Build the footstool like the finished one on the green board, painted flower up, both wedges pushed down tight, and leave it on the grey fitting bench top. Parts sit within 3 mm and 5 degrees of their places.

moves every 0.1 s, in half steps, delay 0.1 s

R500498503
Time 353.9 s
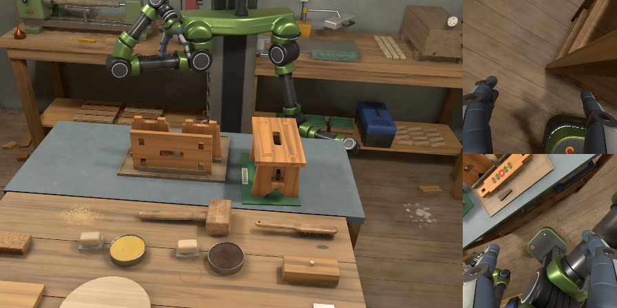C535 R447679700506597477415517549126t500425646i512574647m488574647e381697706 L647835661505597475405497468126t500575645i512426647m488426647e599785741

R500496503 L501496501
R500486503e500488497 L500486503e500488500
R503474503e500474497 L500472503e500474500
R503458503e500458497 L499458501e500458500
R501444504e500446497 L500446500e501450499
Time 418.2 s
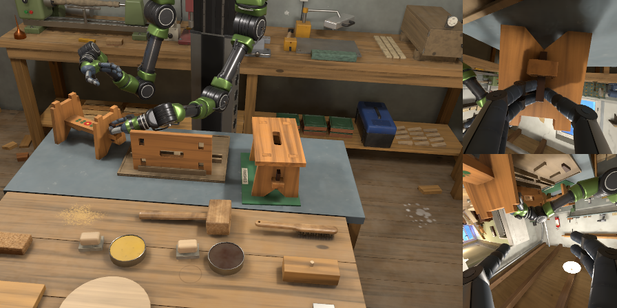C535 R381689657576510435565490575096t500443645i512556647m488557647e400742743 L393721611421539547450502414005t500512644i512489646m488490645e492718671

L497520503497498494500
L496524504495498491500
L496524504495498489500t500475486i500521490m500522490
L496524504497498491500
hold
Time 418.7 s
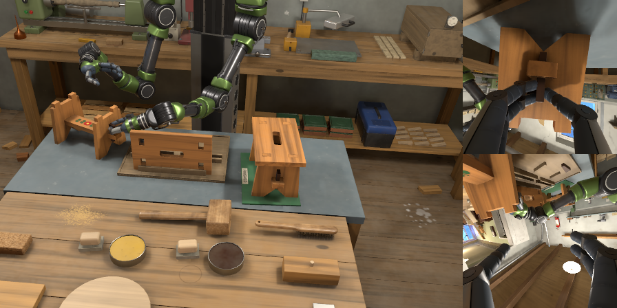C535 R381689657576510435565490575096t500443645i512556647m488557647e400742743 L393722612421542545450501413005t500512644i512489646m488490645e492718672

hold
hold
hold
hold
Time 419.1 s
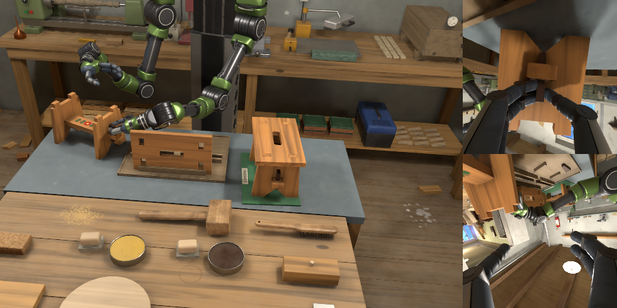C535 R381689656576510436565490575096t500443645i512556647m488557647e400742743 L393722612421542545451501413005t500512644i512489646m488490645e492718672

Rt500507500i500494500m500493500 L501506501499500499500t500484492i500513494m500513495
Rt500512500i500489500m500488500 L504500502500500500500t500497499i500502499m500503499
Rt500512500i500489500m500488500 L504498502t500501500i500499500m500499500
Rt500512500i500489500m500488500 L504496502t500502500i500498500m500497500
Rt500512500i500488500m500488500 L504494502t500503500i500497500m500497500
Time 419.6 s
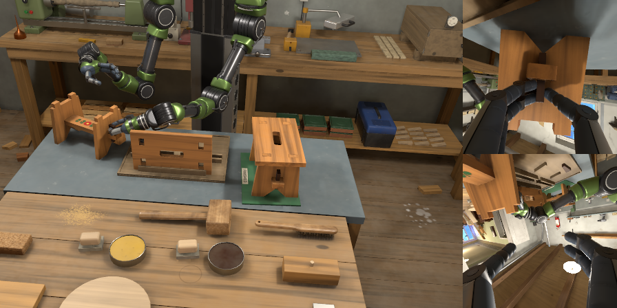C535 R381690656576510435565489575074t500455645i512546647m488545646e400742743 L393722611421542546450501413009t500514644i512487646m488488645e492718672

Rt500512500i500488500m500488500 L507490502t500506500i500493500m500493500
Rt500512500i500488500m500488500 L517476495t500514501i500486500m500485501
Rt500501500i500499500m500499500 L531462490499498499500t500512501
Rt500507499i500495499m500495499 L562454493495496486500i500491500m500491501
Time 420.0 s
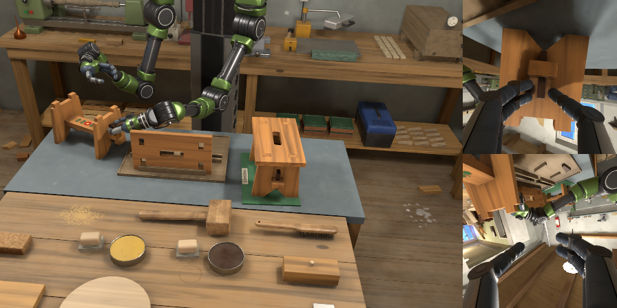C535 R381689656576510435565489575046t500469646i512532647m488531647e400742743 L394720611422542545451502413029t500524645i512478646m488478646e492718672

Rt500504500i500496500m500496500 L592458504489494471500
Ri500495500 L618478523483490456500
Rt500502500i500498500m500499500 L628500542480486444500
Rt500511497i500492498m500493498 L633514553478482439500
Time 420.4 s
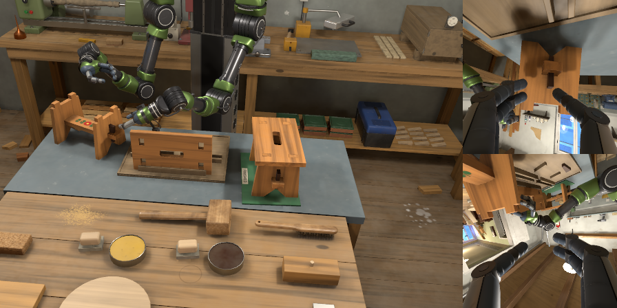C535 R381689656576510436565489575038t500473645i512528647m488528646e400742743 L409715612428558539455503411040t500529645i512472646m488473646e496720672

Rt500501500i500498500m500498500 L633520559478480436500
Rt500497501 L631524560478478436500m500499500
L630524562479478434500
L628524563481476436500
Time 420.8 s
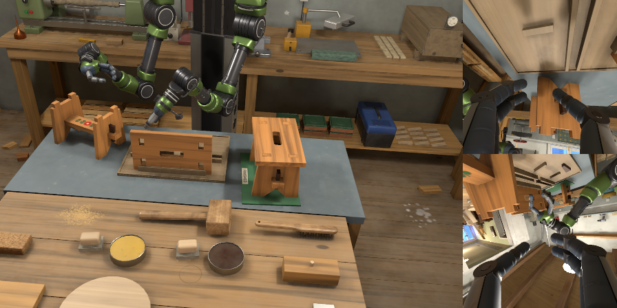C535 R381689656576510436565489575035t500474646i512526647m488526646e400742743 L434720622453586519470505405040t500529645i512472646m488472646e500729682

L627522564479476437500
L620522563479478443500
L612522557477480447500
L592530548483484456500
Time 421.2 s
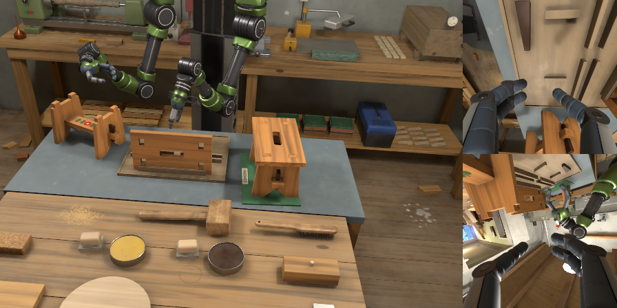C535 R381689656576510436565489575036t500473646i512526647m488526646e400742743 L455724631482598503484500401040t500529645i512472646m488472646e501735691

L574538537488488464500
L547544524496492476500
L525542512502496484500
L510532505
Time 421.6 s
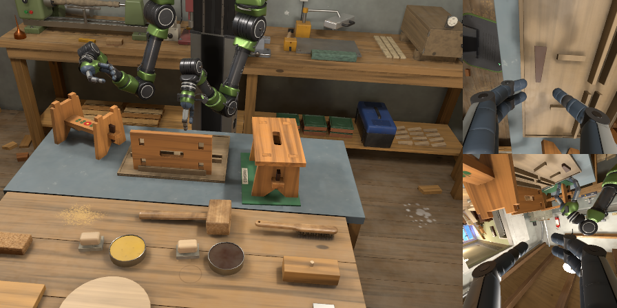C535 R381689656576510436565489575036t500473646i512526647m488526646e400742743 L464730635498600498490498401040t500529645i512472646m488472646e504738698

L504520502
L501510501501500499500
hold
hold
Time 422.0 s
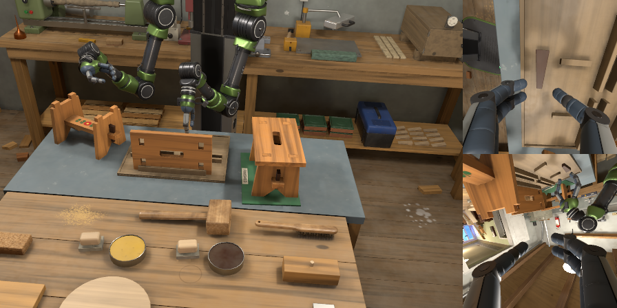C535 R381689656576510436565489575036t500473646i512526647m488526646e400742743 L465733636500600500490500401040t500529645i512472646m488472646e505739700

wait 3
L504510502t500495500i500504500m500504500
L504520502
L504530502i500504500m500504500
L503532500t500496500i500504500m500504500
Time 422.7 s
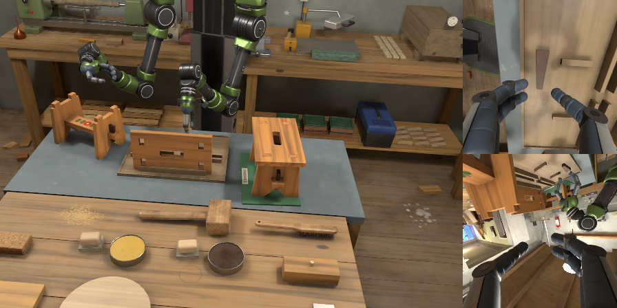C535 R381690656576510435565489575036t500473646i512526647m488526646e400742743 L465735636500600500490500401033t500525645i512475646m488475646e506740701

L503534500t500496500i500504500m500504500
L504534502t500496500i500504500m500504500
L503532503t500496500i500504500m500504500
L503528503t500496500i500504500m500504500
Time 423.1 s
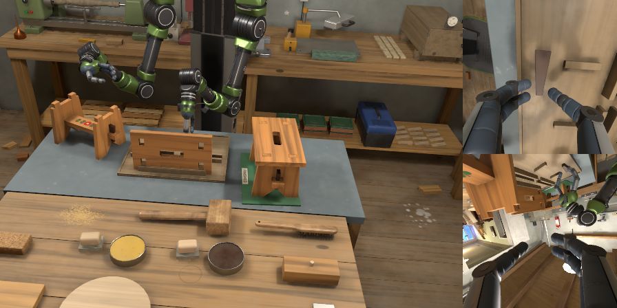C535 R381690656576510435565489575036t500473646i512526647m488526646e400742743 L465740635500600500490500401025t500521645i512479646m488479646e508741703

L501520501t500496500i500504500m500504500
Lt500496500i500504500m500504500
Lt500496500i500504500m500504500
Lt500496500i500504500m500504500
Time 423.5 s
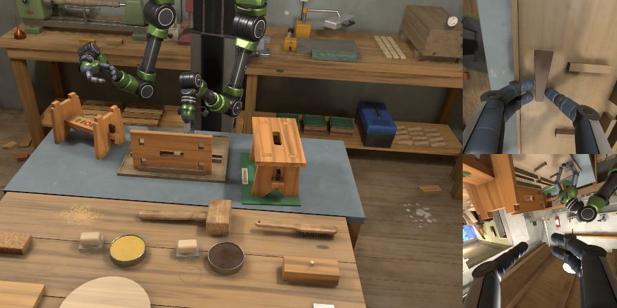C535 R381689656576510435565489575036t500473646i512526647m488526646e400742743 L465744636500600500490500401015t500516645i512484646m488484646e510742705

Lt500501500i500499500m500504500
Lt500499500i500501500m500501500
Lt500493497i500505498m500504498
Lt500486494i500510496m500508496
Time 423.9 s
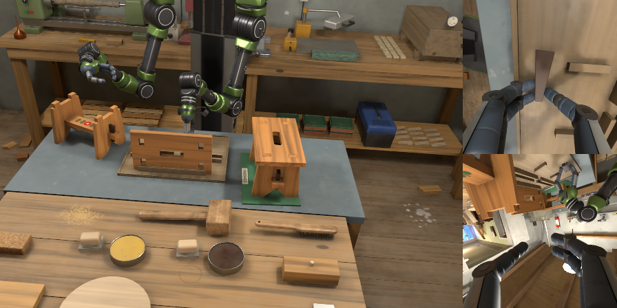C535 R381689656576510435565489575036t500473646i512526647m488526646e400742743 L465744636500600500490500401013t500515645i512484647m488486647e510742705

Lt500483492i500513495m500512495
Lt500485493
hold
Lt500486494
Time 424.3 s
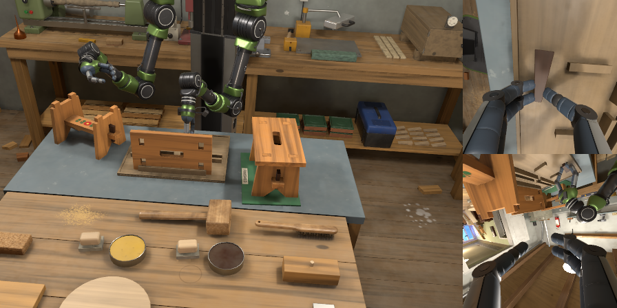C535 R381690656576510436565489575036t500473646i512526647m488526646e400742743 L465744636500600500490500401010t500512644i512485646m488486646e510742706

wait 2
R524498494 L500472500501498501500
R544498488 L497446500501494507500
R556498486 L484428498505482526500
R550498489 L470432498510470546500
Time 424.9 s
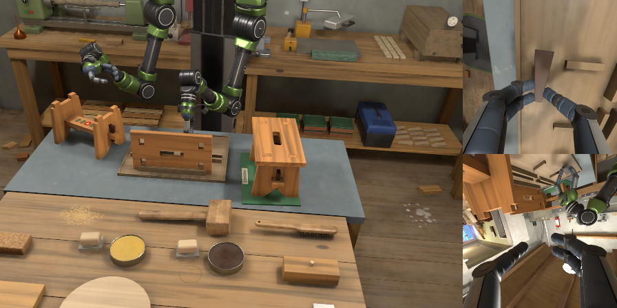C535 R385689655576510435565489575036t500473646i512526647m488526646e401742743 L464739635498600500492500400010t500512644i512485646m488486646e509741704

R536498491 L458446496517458561500
R523498495 L452458499522452567500
L450468500529446569500
L452474502534446567500
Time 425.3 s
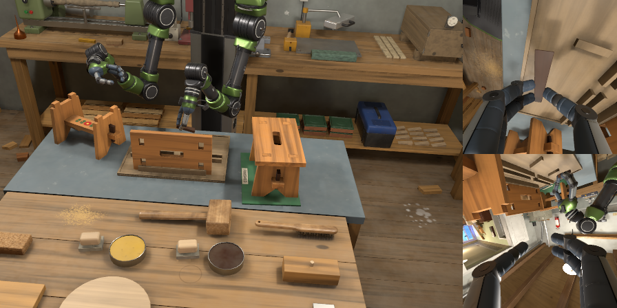C535 R391689653576510435565489575036t500473646i512526647m488526646e404743744 L455730635460591506517514402010t500512644i512485646m488486646e508739698

L452478504538444566500
L453480506542444562500
L453482509545444559500
L453482509549446555500
